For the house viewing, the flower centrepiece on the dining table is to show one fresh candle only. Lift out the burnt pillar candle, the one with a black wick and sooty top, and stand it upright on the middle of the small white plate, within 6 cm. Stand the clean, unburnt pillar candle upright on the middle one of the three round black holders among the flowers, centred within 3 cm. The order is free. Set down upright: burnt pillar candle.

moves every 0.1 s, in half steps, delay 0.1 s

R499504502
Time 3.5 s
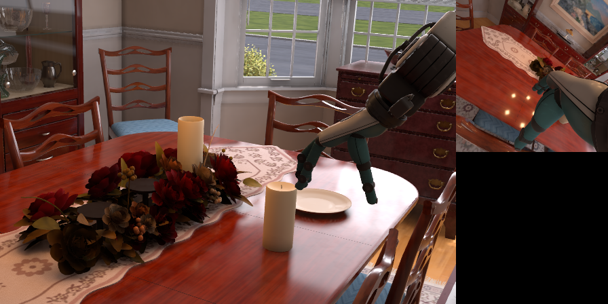C516 R547581486500600500413500549096t515488623i521606624m504606625r487607622e635487532

R497504510
R497508528496500502500
R495510546493500502500
R498514563492500504500
R496518579491500506500
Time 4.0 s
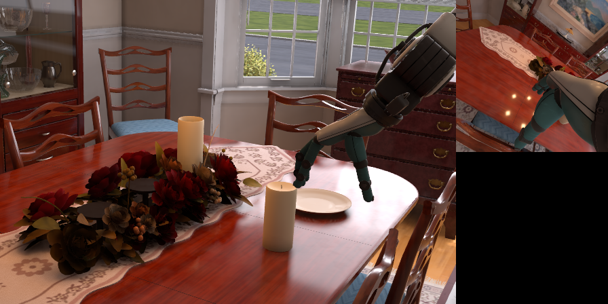C516 R546582492499600497413500549096t515488623i521606624m504606625r487607622e637486534

R494520595490500507500
R494522605488500506500
R496524609488500506500
R495526614487500508500
R494526611487500508500
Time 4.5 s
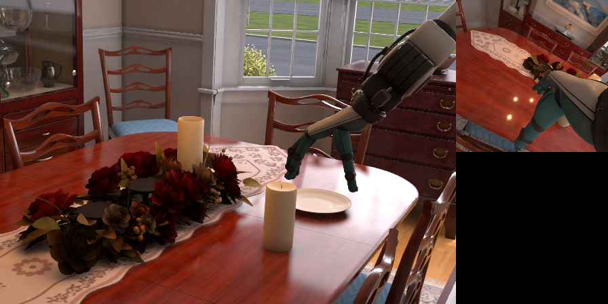C516 R545587518493599487413500549096t515488623i521606624m504606625r487607622e645485544

R496526612487500508500
R496526612487502508500
R497522600490502507500
R496520585491500506500
R498520576492500504500
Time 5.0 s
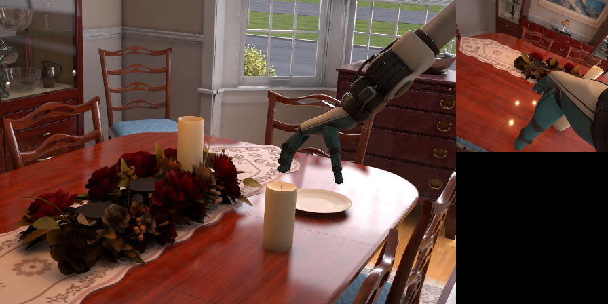C516 R544592544486596476413500549096t515488623i521606624m504606625r487607622e649484549

R497516560493500502500
R498510546496500502500e510500527
R495506534496500502500e515500534
R493506532e513502540
R492508537497500500500
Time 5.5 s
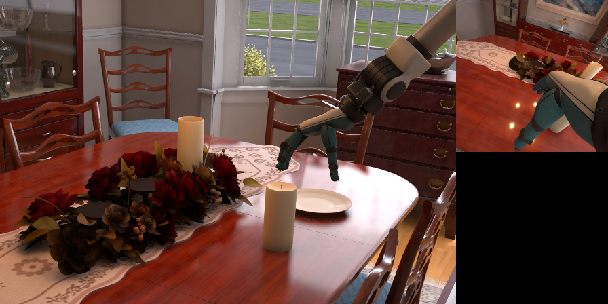C516 R545595556483594471413499549096t515488623i521606624m504606625r487607622e647485552

R491510536497500500500
R489512534496500502500
R488512533496500502500
R489516552493500502500e504508561
R492526581492500504500e508518599
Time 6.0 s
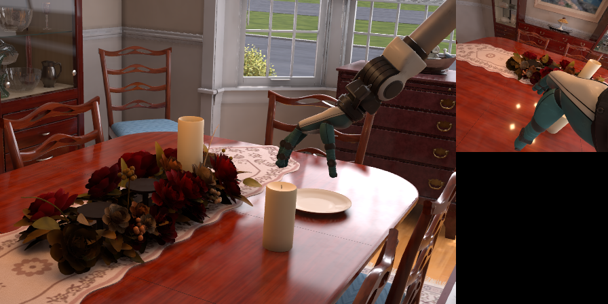C516 R545596564482593468413500549096t515488623i521606624m504606625r487607622e647485561

R494534605488500506500
R499536612487502508500
R500536610487500508500
R501532606490500507500
R501530598491500506500
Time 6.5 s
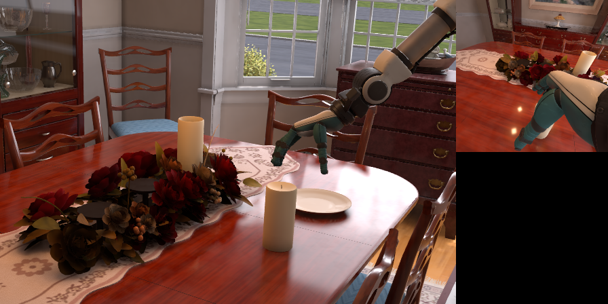C516 R545603589477588458412500548096t515488623i521606624m504606625r487607622e651496595

R503528590491502506500
R501526578491502506500
R501522566492500504500
R497516550495500504500
R498514539496500502500
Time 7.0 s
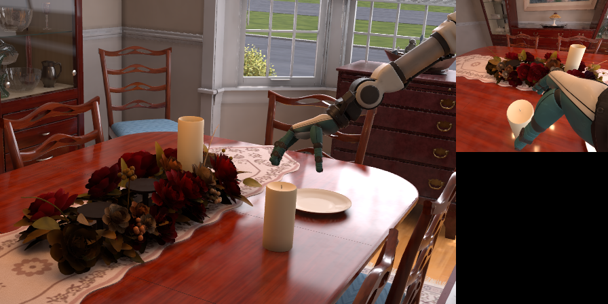C516 R546609610473583451413500549096t515488623i521606624m504606625r487607622e663517623

R498510523499500502500
R498506513499500502500
hold
hold
hold
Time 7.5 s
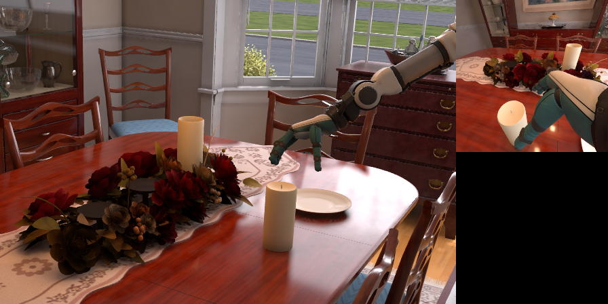C516 R546609614472582450413500549096t515488623i521606624m504606625r487607622e667524629

hold
hold
R494508498
R492508497
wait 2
R497506498
R493514492
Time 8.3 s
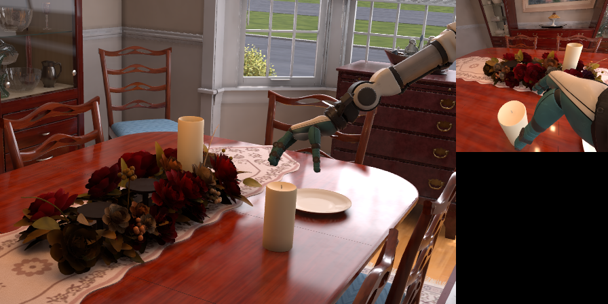C516 R545610614472582450413500549096t515488623i521606624m504606625r487607622e666524629

R489526484
R484540478
R482550471
R480556467
R480556467
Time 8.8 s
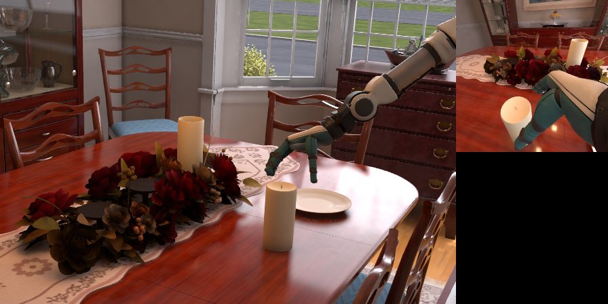C516 R543617610472582450413500548096t515488623i521606624m504606625r487607622e657521627

R480552470
R484544475e439480474
R487534480
R489526484
R493516492
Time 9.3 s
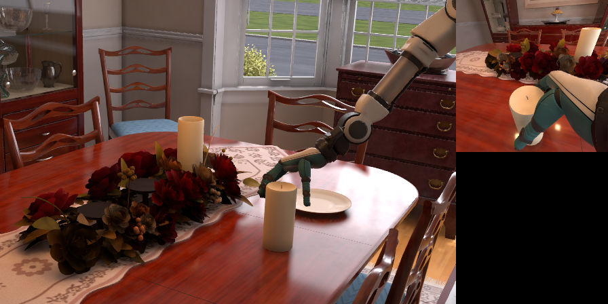C516 R539628603472582450413500549096t515488623i521606624m504606625r487607622e639517623

hold
hold
R497504498t500505501m500495500r500495500
hold
Rt500505501m500495500r500495500
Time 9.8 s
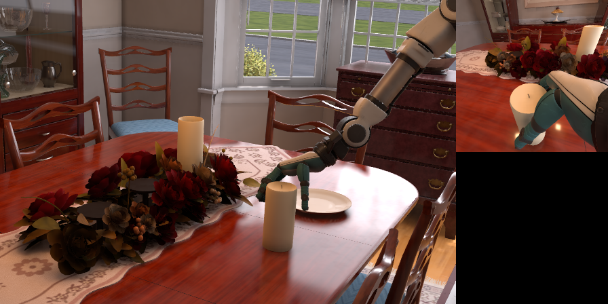C516 R538630602472582450413500549096t515491624i521607624m504604625r488604622e637517622

Rt500506500m500495500r500495500
Rt500506500m500495500r500495500
Rt500505500m500495500r500495500
Rt500505500m500495500r500495500
Rt500506500m500495500r500495500
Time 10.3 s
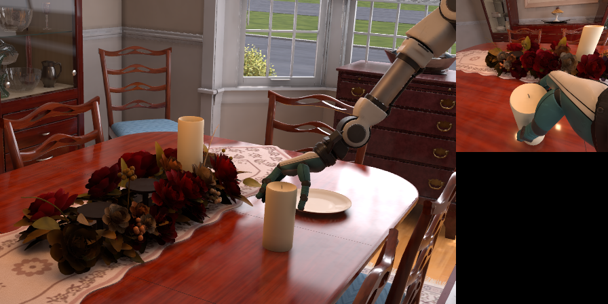C516 R538630602472582450413500549087t515499624i521607624m504596625r488596622e636517622

Rt500506500m500495500r500495500
Rt500506500m500495500r500495500
Rt500506500m499500500r500495500
Rt500505500m500501500r500495500
Rt500506500i500496501m500497500r500505500
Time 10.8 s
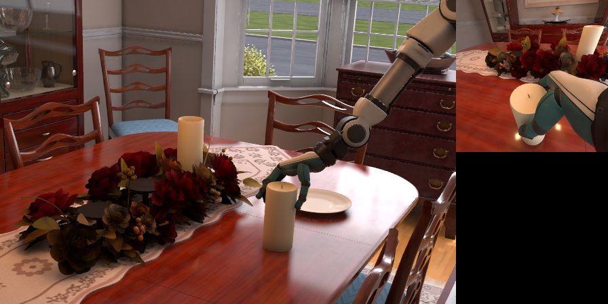C516 R538630602472582450413500549077t515507624i521606624m504593625r488588622e636517622

Rt501519499i500488504m501492500
Rt502532495i500481504m500487499
Rt502535493i500482503m500486498
Rt502537492i500485503m500484498r500498500
Rt502538491i500490502m500483498
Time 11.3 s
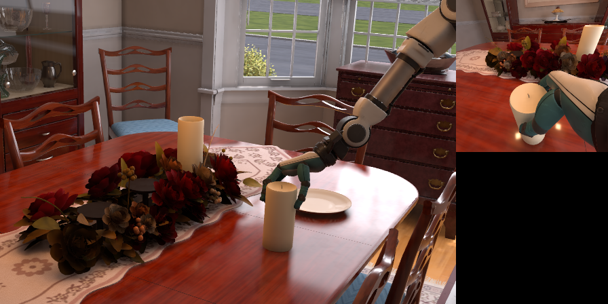C516 R539630602472582450413500549068t516510625i521595627m504591625r488593622e637517622

hold
Rt502539491i500486502m500487498r500499500
hold
R498504499i500489502m501489499
R497490498500502500500
R496472499500504500500
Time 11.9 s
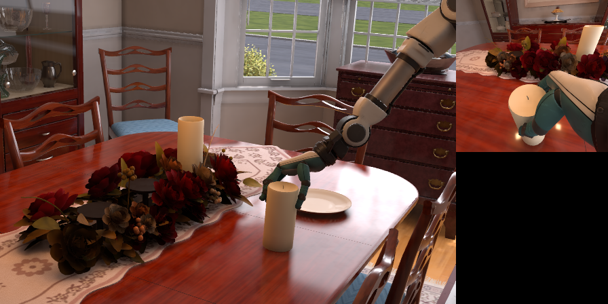C516 R539630602472582450413500549070t515506625i521596627m504588625r488591622e637517622

R493448502502506501500
R491432506502508501500
R483414510500510500500t506539491i499491501m500485498
R474406518500514500500
R460404530500518500500
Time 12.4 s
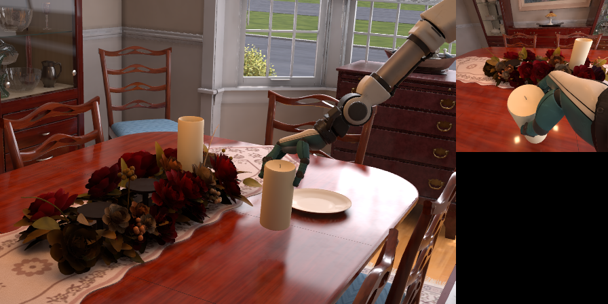C516 R536613603469582452416500555069t513509624i520596627m504590625r488591622e643510616

R446412535500518500500
R432424544500520500500
R424438551500522500500
R417452558502522501500
R412464561502522501500t506539491i500491501
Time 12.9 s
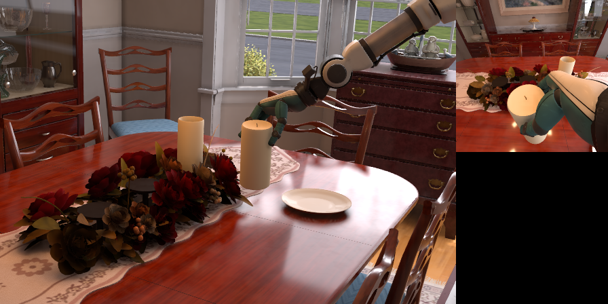C516 R521593614461582458427501569069t514509624i520596627m503590625r488591622e642503606

R410476563502522501500
R408484563502522501500
R409492564502522501500e425514486
R409496562502520501500e430524497
R420500557502518501500e439528504
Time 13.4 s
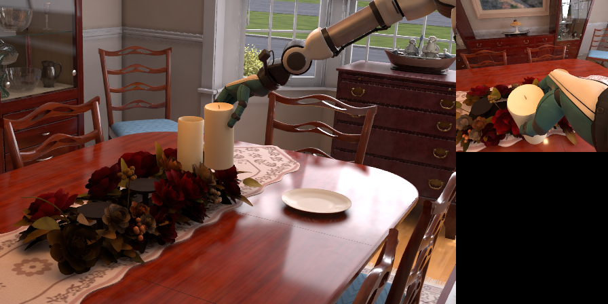C516 R498588631454582466441501581069t515509625i520596627m503590625r488591622e622505603

R427502550502516501500e450528507
R438502543502514501500e458528509
R448502536502512501500e468524509
R461500528500510500500e478520509
R469502522e487516510
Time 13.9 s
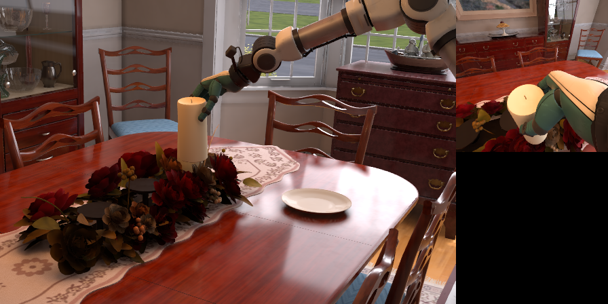C516 R482588642450582472451500587069t515509625i520596627m503590625r488591622e608515607

R482500511502504501500e498504503
Ri500492501m501486499
hold
hold
R497502500
hold
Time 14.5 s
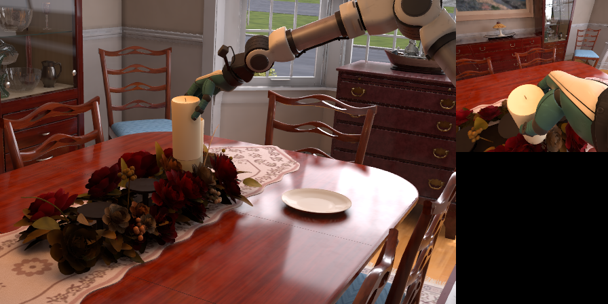C516 R479588644449582473454500589069t515509625i520596627m504590626r488591622e605519609

hold
R499502502
Ri501493501m500486499
hold
R496500499
hold
R490500497
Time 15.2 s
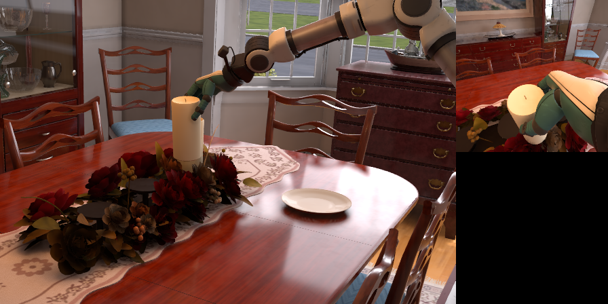C516 R479588644449582473454500589069t515509625i520596627m503590626r488591622e605519609

R478502493499500502500e501506506
R460502487496500505500e492518514
R446502485497500508500e484528518
R433504480496500509500e474536518
R422512477494500511500e464548518
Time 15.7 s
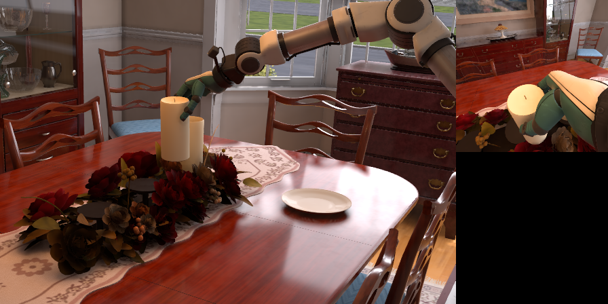C516 R470588642446579472454500589069t515509625i520597627m503590626r488591622e602524612

R426524479494500511500i500494501e464550515
R439540482496500509500e470550517
R458550489497500508500e482542517
R478556493e492532517
R491550498e502522517
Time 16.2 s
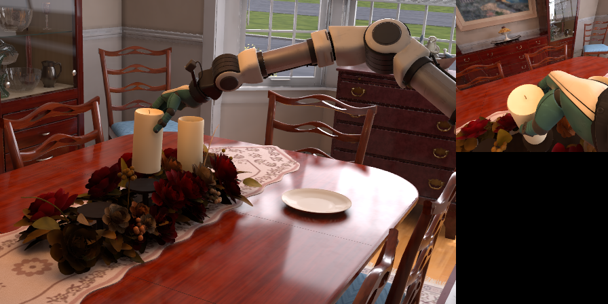C516 R456597637441574468453501588069t515509625i520597627m503590626r488591622e592539617

R497544500e507520518
R497534500e510516517
R497526500e509512514
R497516500e508504509
hold
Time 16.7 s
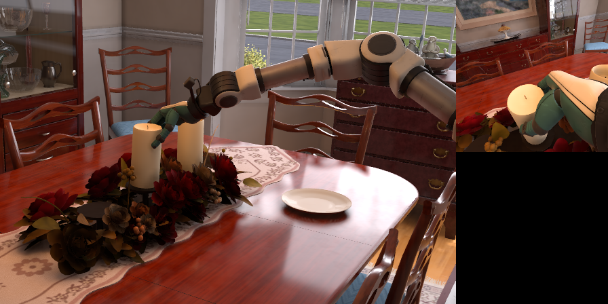C516 R455606637440574468453500588069t515509625i520597627m503590626r488591622e591547622

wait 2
R496506499t502530495i500495501m501489499
Rt501510500i500498501m500496500
Rt500499500i500501500m500501500r500501500
Rt500497499i500502499m500503500r500504500
Rt500495499m500504500r500506500
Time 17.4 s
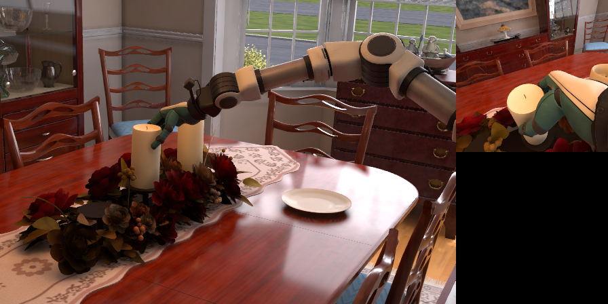C516 R455606637440574468453500589072t516508625i520598626m503592626r488591622e591548622

Rt500477497i500504499m500515499r500512500
Rt500482499i501508498m501512500r500508500
Rt500489500i501509497m501506500r500506500
Ri502507498m501499500
Ri502506498r500501500
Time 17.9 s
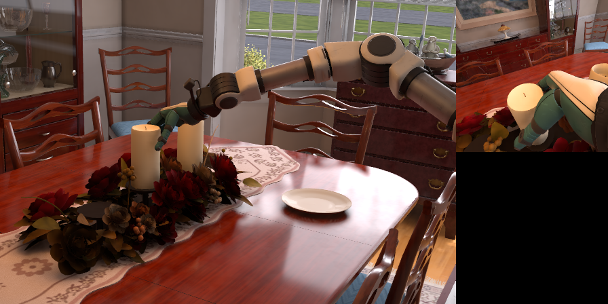C516 R455606637440574468454500589096t515488623i520604625m504604626r488604622e591548623

R497504500i501504499
Rt499501500i500499500
Ri499497501
hold
hold
R506490505t500497499m500503499r500503500e522490511
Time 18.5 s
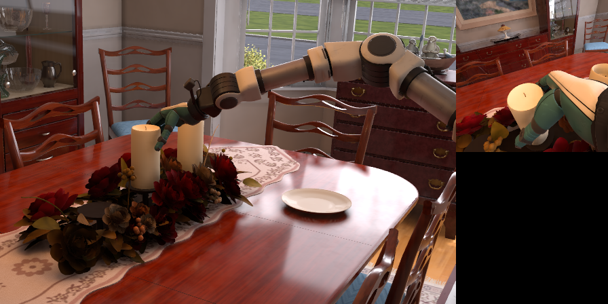C516 R455606637440574468453500588096t515491624i521606624m504603626r488604622e591548623

R517476510e537488520
R530460517m500503500
R537450520
R547438528
R555432536
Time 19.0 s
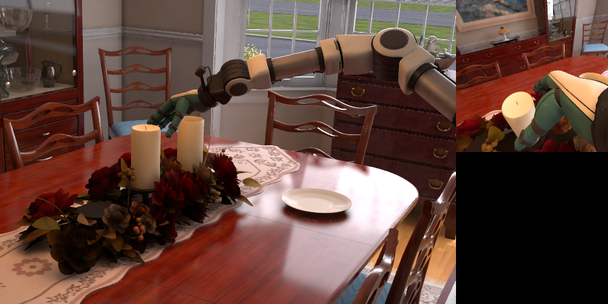C516 R462597641440574469454500589096t515488623i521606624m504607625r487607622e599545626

R560444557501502498500
R558466576502504494500
R555488594503506492500
R548504596503506492500
R545512596503506492500
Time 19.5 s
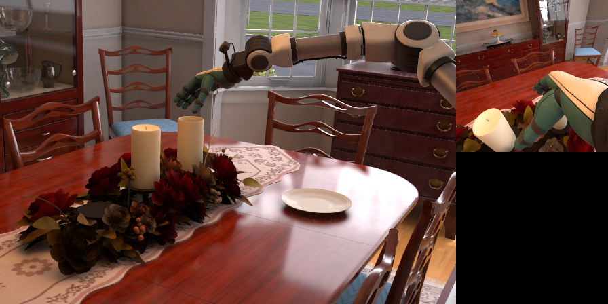C516 R478586659442576472456500590096t515488623i521606624m504607625r488607622e613540631

R542516597503506492500
R537514588503506492500
R531516578503506492500
R530514567e517504508
R522512557502504497500e515500506
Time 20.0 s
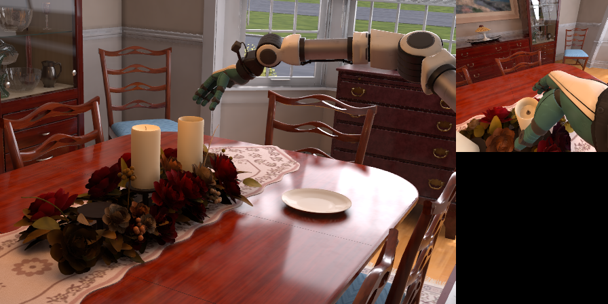C516 R489589682445580477461500592096t515488623i521606624m504607625r488607622e618546637

R516508542502504497500
R510508530
R504506518501502498500
R500504507501500498500
hold
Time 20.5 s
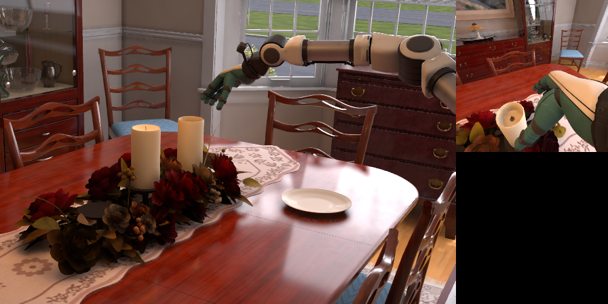C516 R492591691446582479463500593096t515488623i521606624m504607625r488607622e619549639

hold
hold
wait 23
R488514496
R478528493
R468542489
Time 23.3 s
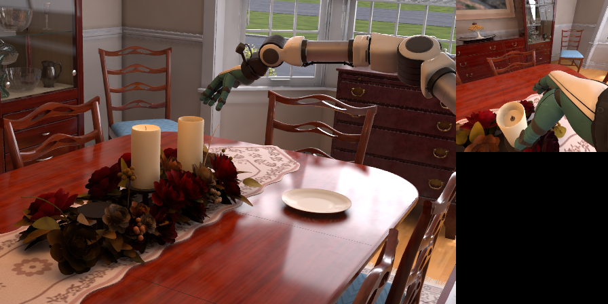C516 R491592690447582479463500593096t515488623i521606624m504607625r488607622e618549639

R462550487
R458556486
R458560486
R464556488
R468546489
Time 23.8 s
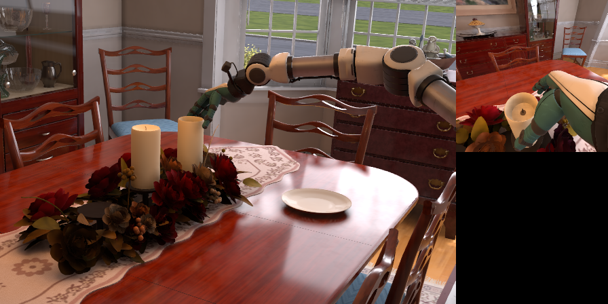C516 R483605687447582478463500593096t515488623i521606624m504607625r488607622e610555638

R473538490
R479528494
R487518498
hold
hold
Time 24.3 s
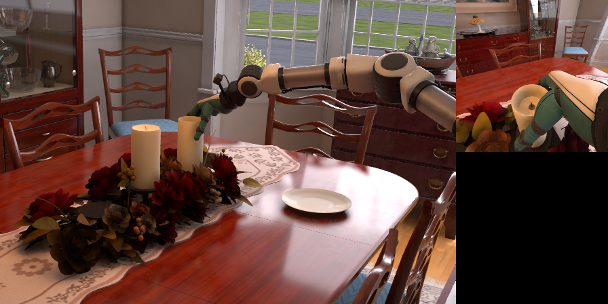C516 R478611685447582479463500593096t515488623i521606624m504607625r488607622e605560637

Rt500511502i500492502m500495500r500495500
Ri500490502
Rt500509501i500492501m500495500r500496500
Rt500506500i500496500m500495500r500496500
Rt500504500i500497500m500495500r500496500
Rt500505500i500496500m500495500r500496500
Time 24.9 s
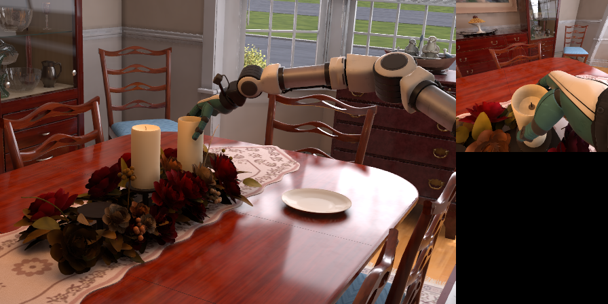C516 R478611685447582479463500593084t515499624i521596626m504600625r488601622e605560637

Rt500506500m500495500r500496500
Rt500505500i500497500m500495500r500496500
Rt500505500i500497500m500495500r500496500
Rt500499500i500496500m500495500r500496500
Rt500499500m500495500r500496500
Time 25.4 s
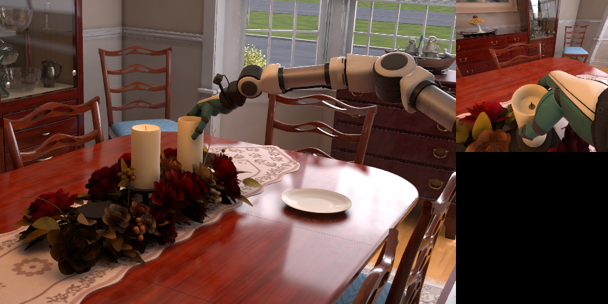C516 R478611685447582479463500593072t515505624i521591626m504592625r488594622e605560637

Rt500501500i500501500m499500500r500493500
Rt501517500i500495500m500498500
Rt502531497i500487500m500494500
Rt502539493i500480499m500489499
Rt502536494i499479499m500488499r500495500
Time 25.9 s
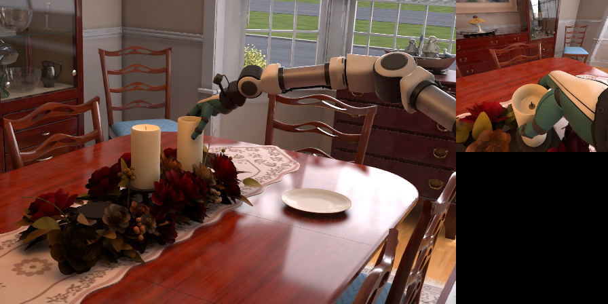C516 R478611685447582479463500593067t515508625i521589626m504591625r488587622e605560637

R497502500t502536493i499478499m500486499r500494500
Ri499478498
Rt502537492m501487498
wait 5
R497484500
R497464500
R497440500
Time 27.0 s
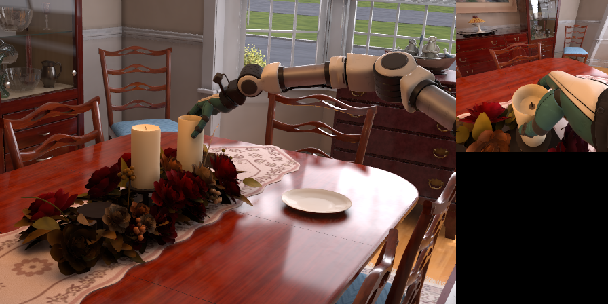C516 R478610685447582479463500593066t515508624i521588625m504590625r487586622e605560637

R501424498
R517410498
R538410496
R572436491
R598468486
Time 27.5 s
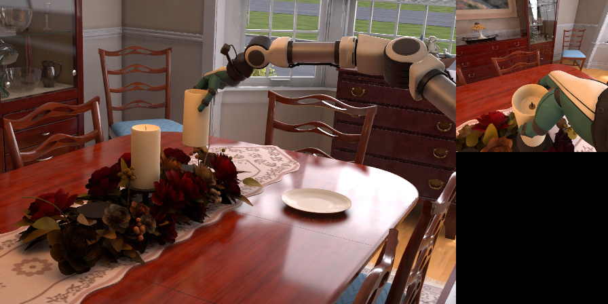C516 R484589684446582479463500593066t515508624i521588625m504590625r487586622e609550635

R614494485
R612506484t501537493r501495499
R613512482
R613512482
R615510484
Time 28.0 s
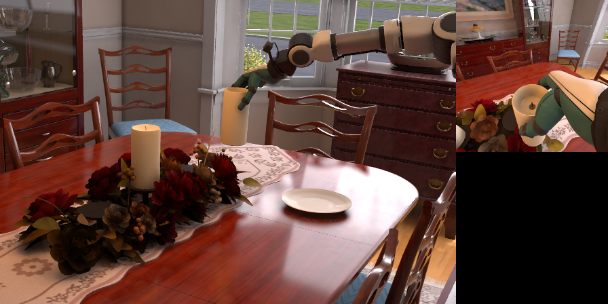C516 R512588680446582479463499593066t514507624i521588625m504590625r487585621e637534636

R613510482
R615512484
R613514482
R612520484
R608528483
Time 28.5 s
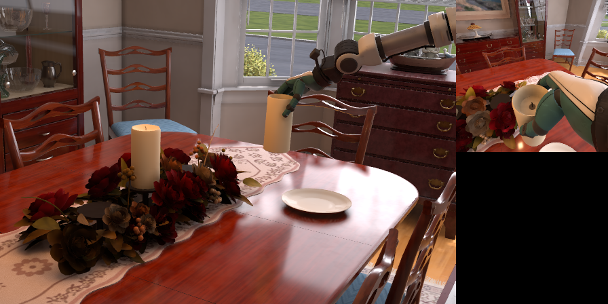C516 R543591677446582479463499593066t514507624i521588625m504590625r487586621e662523629

R604544485
R592558487e568488469
R571568488e548498483
R552572491e551526506
R533572492e555554526
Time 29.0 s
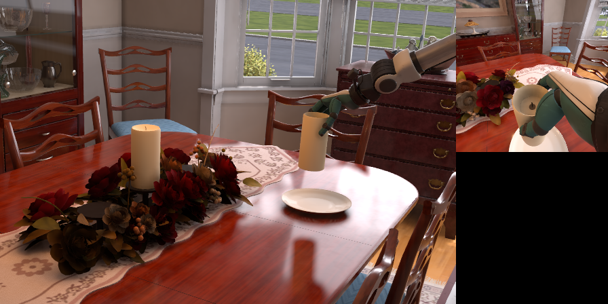C516 R566604673447582479463500593066t514507624i521588625m504590625r487586621e679519621

R518566496e553564532
R505550496e534550525
R502538497t503538493m500488499e524536515
R498520499e515514504
Re508498496
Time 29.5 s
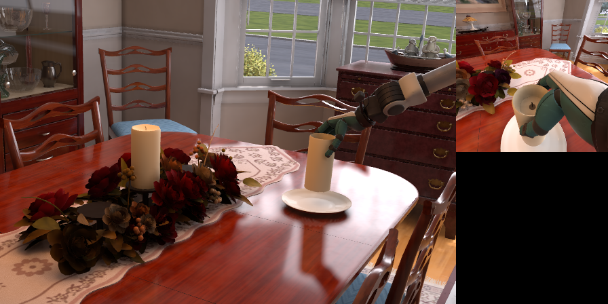C516 R570617673446582479463500593066t514507624i521588625m504590625r487586621e689534630

R497502500
hold
R498502499
R500512497
R498524496
R498536496e519532512
